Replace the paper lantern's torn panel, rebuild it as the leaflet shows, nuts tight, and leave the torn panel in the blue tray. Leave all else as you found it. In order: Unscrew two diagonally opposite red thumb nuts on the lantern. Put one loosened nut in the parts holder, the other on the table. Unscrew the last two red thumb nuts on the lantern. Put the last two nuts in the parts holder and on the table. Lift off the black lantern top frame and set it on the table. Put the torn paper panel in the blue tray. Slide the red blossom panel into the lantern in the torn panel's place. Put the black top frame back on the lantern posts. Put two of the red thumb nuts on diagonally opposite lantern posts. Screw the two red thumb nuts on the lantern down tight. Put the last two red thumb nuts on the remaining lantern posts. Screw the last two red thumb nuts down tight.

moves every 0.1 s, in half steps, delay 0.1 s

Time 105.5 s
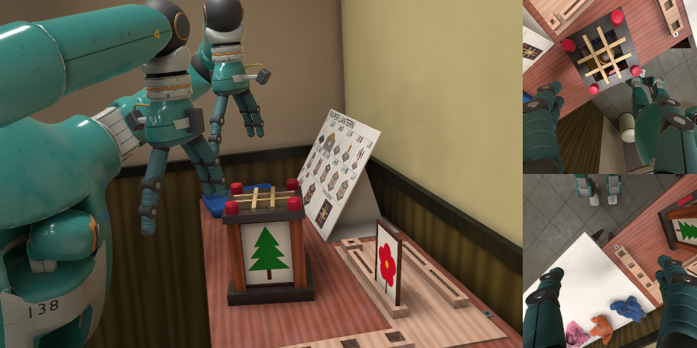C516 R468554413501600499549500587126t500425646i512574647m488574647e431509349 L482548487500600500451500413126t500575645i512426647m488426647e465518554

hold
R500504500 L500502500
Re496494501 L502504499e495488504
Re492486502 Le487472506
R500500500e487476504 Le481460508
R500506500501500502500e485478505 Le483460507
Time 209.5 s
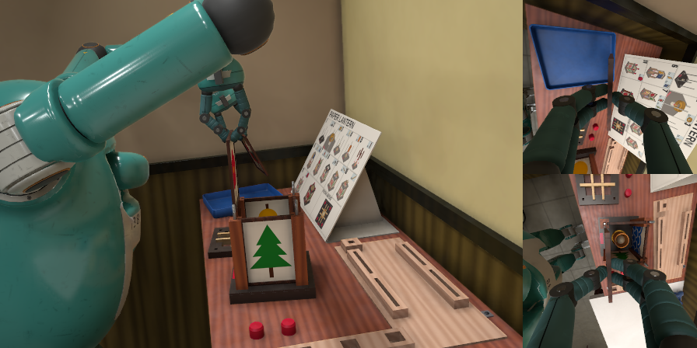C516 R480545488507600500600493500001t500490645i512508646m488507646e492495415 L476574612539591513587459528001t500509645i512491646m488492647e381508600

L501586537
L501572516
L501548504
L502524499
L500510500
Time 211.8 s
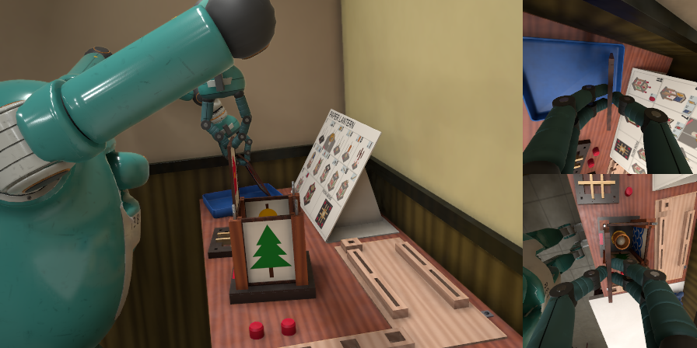C516 R480548489507600498600493500001t500490645i512508646m488507646e493496418 L477591618541590514586457528001t500509645i512491646m488492647e384511601

hold
R499508498 L506504500
R499520498 L512508498
R499536498502500501500 L516512497
R499548498 L518516497
R499556498 L505516496499500498500
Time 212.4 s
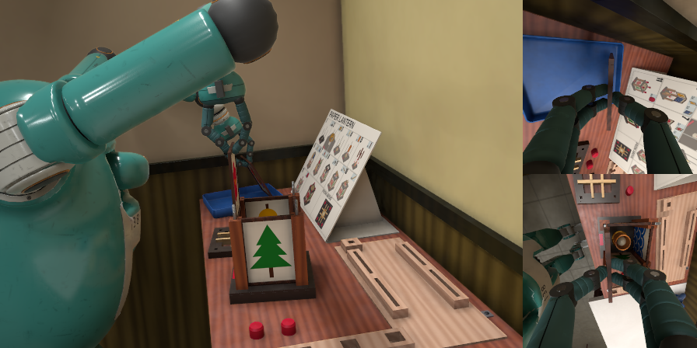C516 R480554489507600499600493500001t500490645i512508646m488507646e494500417 L479593617541590514586457529001t500509645i512491646m488492647e388512601

R498560499 L488516493
R498560499 L472520492
R499558498502500499500 L467526489
R499558498 L467530489
R499558498 L469534488t500490495i500510496m500510495
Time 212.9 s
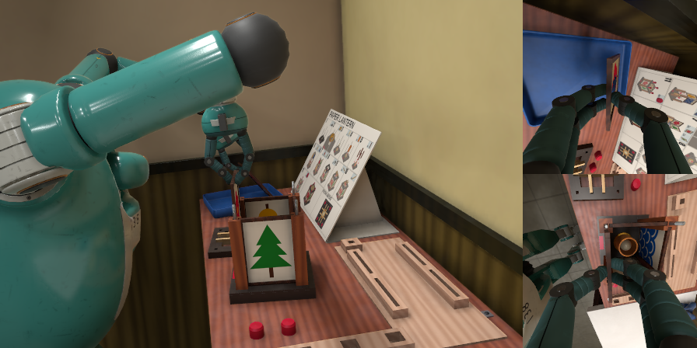C516 R480570489507600499600493500001t500490645i512508646m488507646e497508417 L474598615542590514585456529000t500508645i512491646m488491647e384512601

R499554498e506524500 L474538491t500497499i500504499m500504499
R498548501502500501500e504520501 L479540494t500502501i500500499m500500499
R500534500 L486542496t500503501i500499499m500499499
R500524500t500510496i500492497m500492497 L491546497t500505501i500499499m500499499
R500514500t500503499i500497499m500497499 L493546498t500505500i500498499m500498499
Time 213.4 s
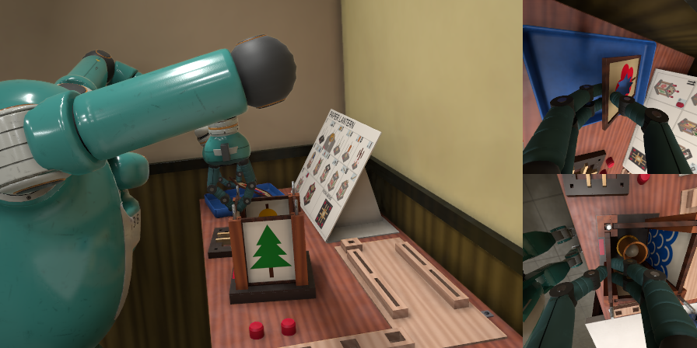C516 R480582489507600500600493500001t500490645i512508646m488507646e498514418 L469609613542590514585456529006t500510645i512487647m488487648e384514602

R500508500t500499500i500501500m500501500 L493544498499500504500t500510500i500494499m500493499
Rt500498500i500502500m500502500 L496534499494500516500t500511501i500493499m500492499
Rt500497500i500503500m500503500 L498524501491500532500t500510501i500494499m500493499
Rt500496500i500504500m500504500 L505514503486500544500m500498499
Rt500493500i500508500m500508500 L507508502483500549500t500499500i500501500m500501500
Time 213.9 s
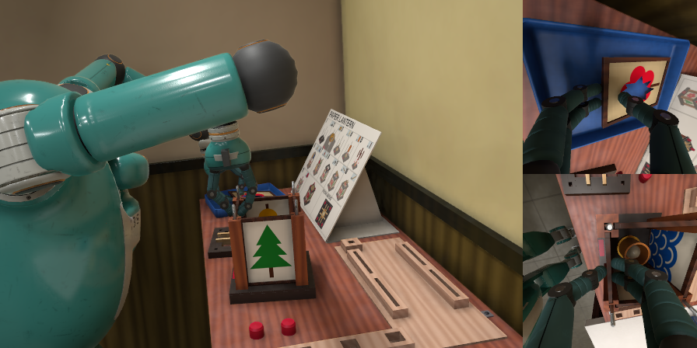C516 R480584489507600501600493500007t500486645i512510647m488510647e498514418 L467618613527596510591472531026t500522646i512479646m488479647e395518603

Rt500496500 L506504498485500542500t500497500m500502500e575510492
Rt500497500 L503502497490500528500i500503501
Rm500503500 L502500499496500514500t500498500
Li500501500
hold
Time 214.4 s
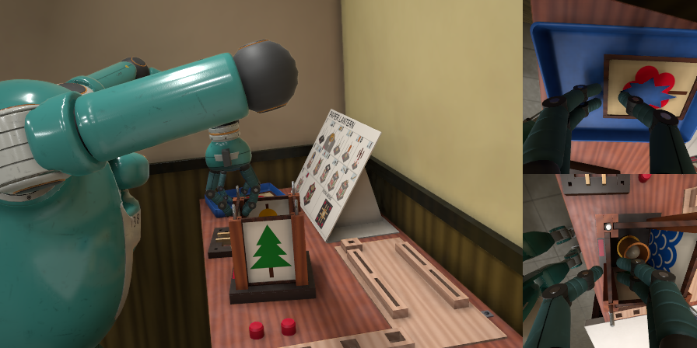C516 R480584489507600501600493500019t500481645i512518647m488517647e498514418 L467619613500600500595500532022t500520646i512481647m488481646e407520601

hold
R500488500 L500488500
R500472500t500495500i500505500m500504500 L500474500t500504500i500496500m500496500
R500448500t500493500i500507500m500507500 L502452493500504500500t500513500i500487500m500488500
R502432499 L503440482500514500500t500521500i500479500m500480500
R503434497500496500500i500504500 L505448459500532500500t500525500i500474500m500474500
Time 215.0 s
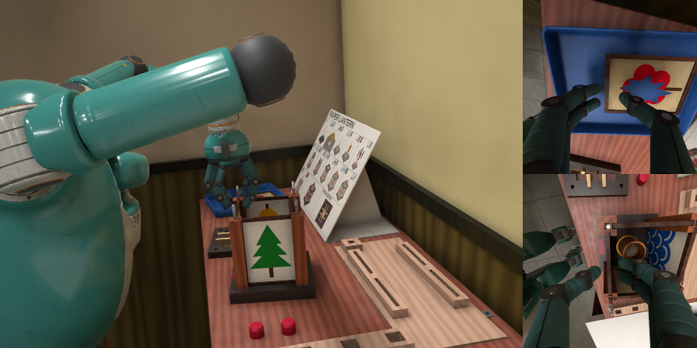C516 R480576489507600501600493500029t500476645i512522647m488522647e497509417 L468612612500600500596500529035t500527646i512475647m488475647e403516601

R505446490498490501500 L507464433501550502500t500527500i500472500m500472500
R513468473498472501500 L511484409502568501500t500526500i500472500m500472500
R522486456496450501500 L512496394502580499500t500528500i500473500m500473500
R534498433496428501500 L513500383501586502500t500528494i500474495m500474495
R542498417497412503500 L513500383501588502500t500526490i500473489m500473489e539498492
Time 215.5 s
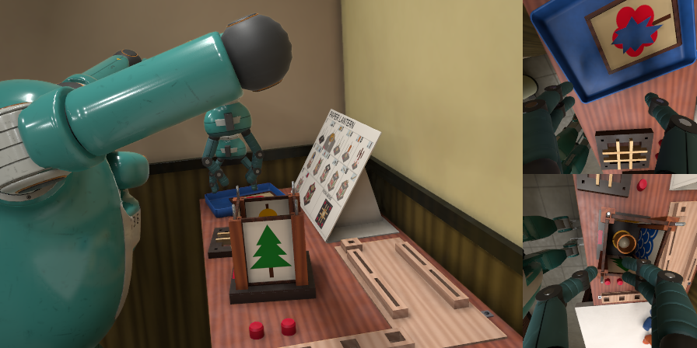C516 R483566481506600500596494528034t500474645i512525647m488525647e497508406 L470606590500600502596500472119t500569647i512433647m488433647e405514600

R544500410495402504500e494518402 L513500383501588502500t500521488i500479488m500479488e550496487
R544504408495398504500e485516402 L513500383501588502500t500514491e558500483
R544510410497398503500 L514496385501586502500e563500479
R544534408497398503500 L510506386499584504500t500502498e572506474
R543554414499404502500 L513506396499578502500e571508471
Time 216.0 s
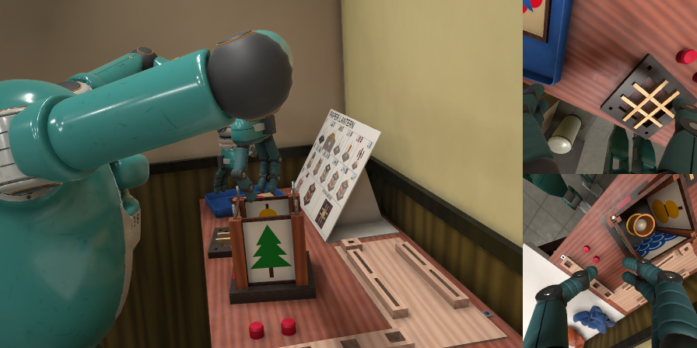C516 R495568457502600500537499593034t500474645i512525647m488525647e493514379 L473606559500600503545503411126t500594633i512409635m488409635e421514595

R538574424499414502500 L511512411501566502500t500499500e564510470
R525590445499436502500 L507524439501546502500e551516476
R516594464500458500500 L504530463498528501500e535518483
R508596483500478500500 L500524485498512501500
R501594496 L501510496
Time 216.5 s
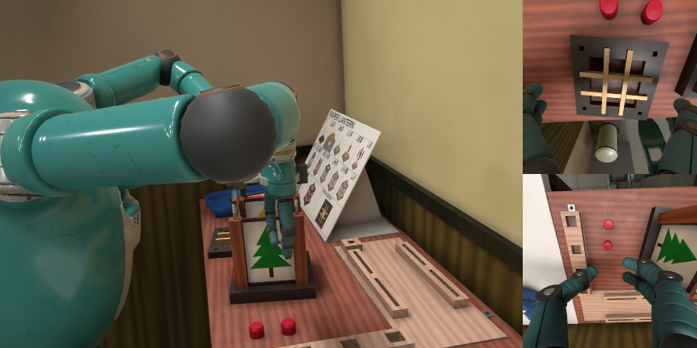C516 R503590441500600500479500598034t500474645i512525647m488525647e489527367 L475611541500600503500503400126t500593633i512408635m488408635e433518590

R498590501
R498578501
R501556502
R501532502
R500514500
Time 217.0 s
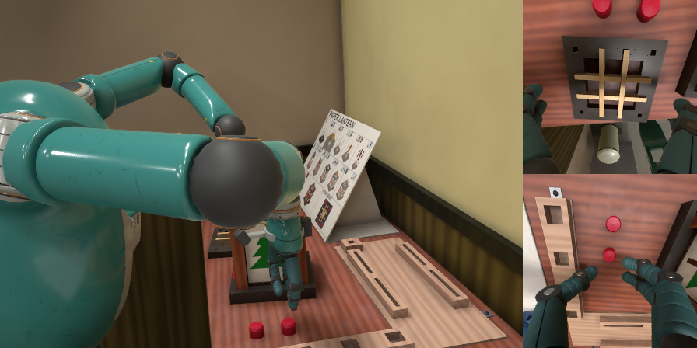C516 R503610441500600500477500597034t500474645i512525647m488525647e490536369 L475611541500600503500503400126t500593633i512408635m488408635e434518590

hold
hold
R500500500 L500514500
L498530501
L498544501
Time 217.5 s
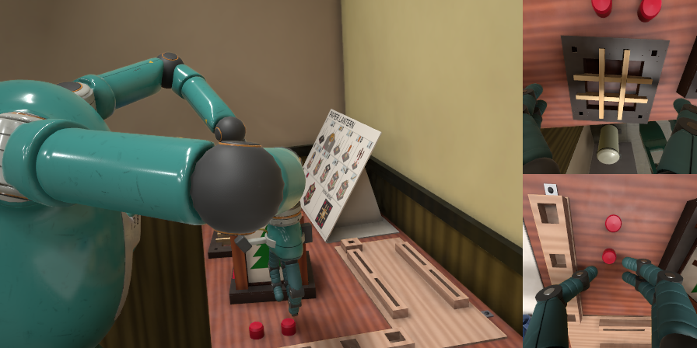C516 R503611441500600500477500597034t500474645i512525647m488525647e490537369 L475615541500600503500503400126t500593633i512408635m488408635e434520590

L500548500t500496503i500504503m500504503
L500540500t500495504i500505504m500505504
L500528500i500505504m500505504
L500512500t500496504i500505504m500505504
Lt500500501i500506504m500505504
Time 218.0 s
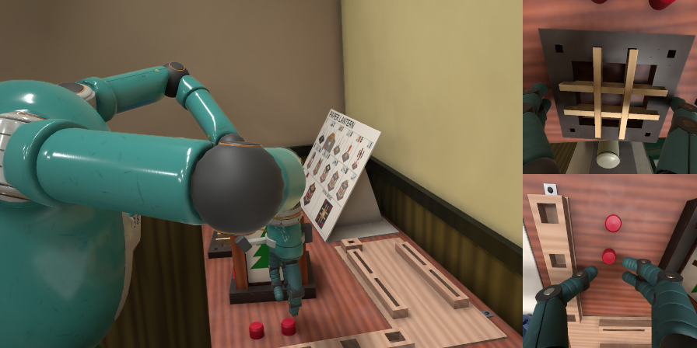C516 R503611441500600500477500597034t500474645i512525647m488525647e490537369 L475623541500600503500503400126t500589637i512413639m488413639e436525589

Lt500500499i500506504m500506504
Lt500500499i500506504m500507504
Li500501501m500507504
Lt500492505i500503502m500504502
L499500498500500500500t500484508i500509503m500508503
L500490500t500477510i500515505m500514505
